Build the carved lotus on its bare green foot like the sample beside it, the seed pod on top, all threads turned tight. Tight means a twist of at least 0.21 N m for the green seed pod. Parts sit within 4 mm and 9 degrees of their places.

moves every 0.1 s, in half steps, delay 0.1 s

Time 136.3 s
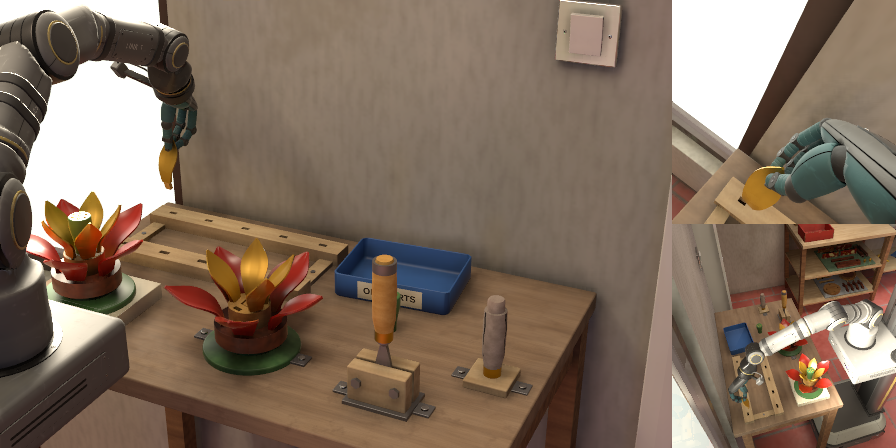C525 R428659665473596498543514589000t514532604i518545601m503542600e405593571

R514432450496432504500
R518438440496418504500
R519446431494410503500
R517454427494406503500
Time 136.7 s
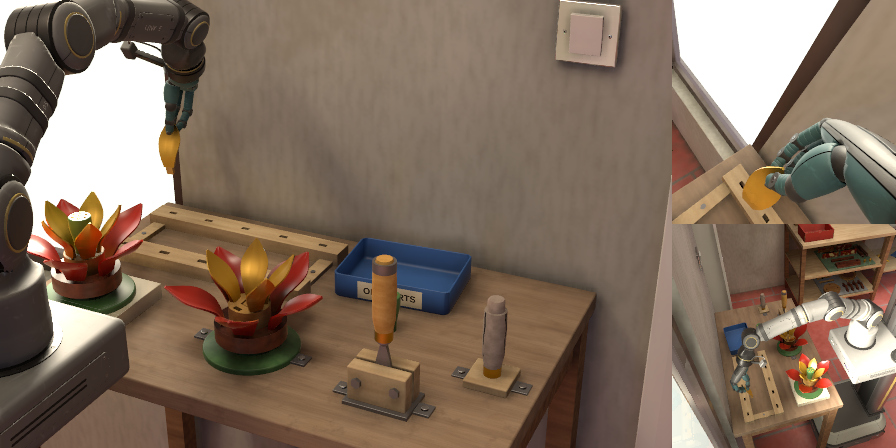C525 R430650658475596487510517598000t514532604i518545601m503542600e411588567

R518462424494404503500
R519468423493404501500
R519474420493404501500
R519478417493404498500
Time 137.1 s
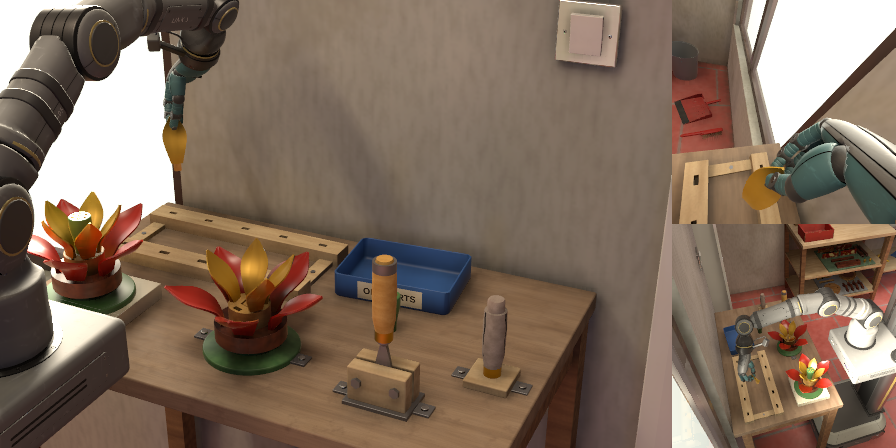C525 R433644646485595473462519590000t514532604i518545601m503542600e419589565

R518480416493404498500e515520505
R519482415493404498500
R518486413492404497500
R518488413493404495500
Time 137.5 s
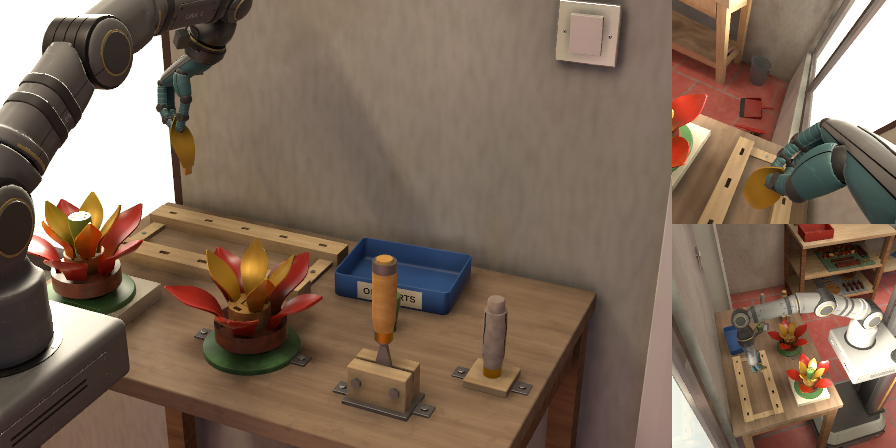C525 R436641633502594467423523560000t514532604i518545601m503542600e422591565

R517488412495406494500
R517490412495406494500
R515492410495406494500
R517494409496404493500
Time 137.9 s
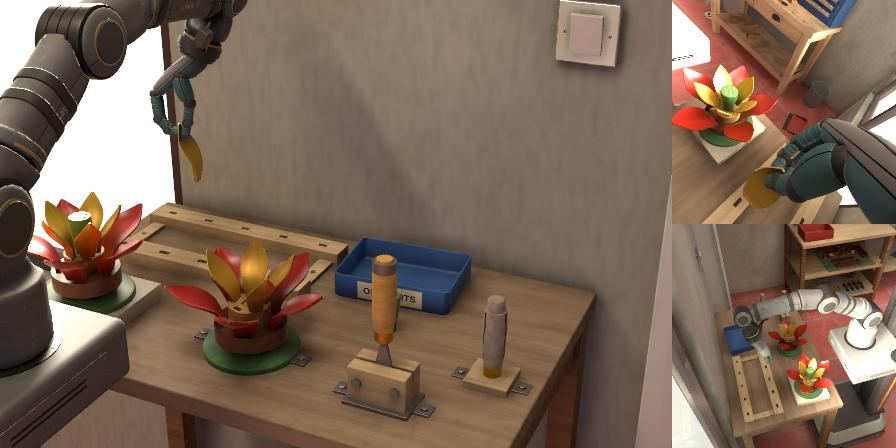C525 R439639620521593470405527516000t514532604i518545601m503542600e421587563

R517494409497404494500
R520494409499404493500
R520496409499404493500
R520498409500406492500
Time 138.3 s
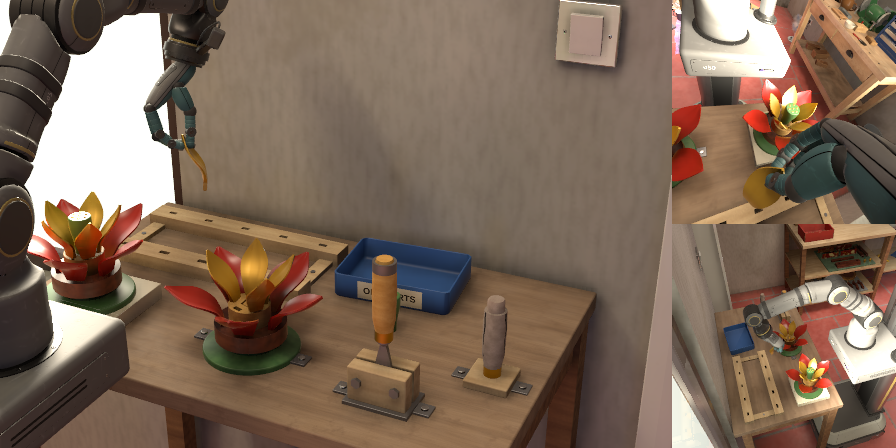C525 R443638607536592485410530468000t514532604i518545601m503542600e417578556

R519498412500410492500
R519498417500418494500
R516498426500438497500
R516500437500460497500
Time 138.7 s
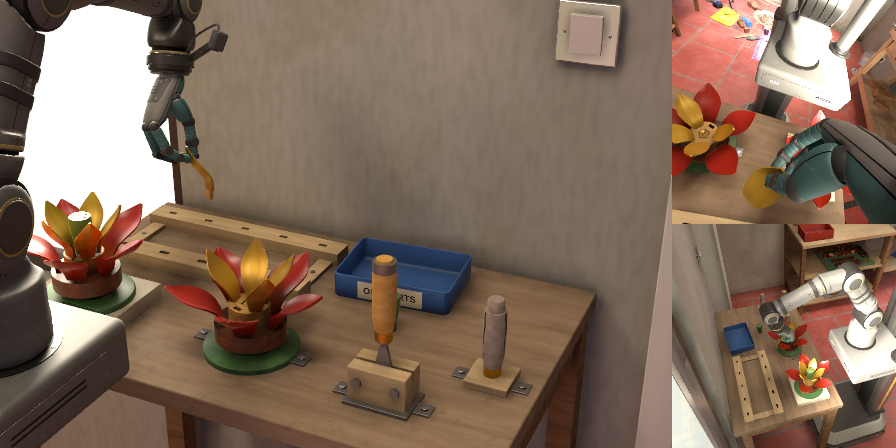C525 R446638594542590504436533431000t514532604i518545601m503542600e412567545

R510500455
hold
R505500490
hold
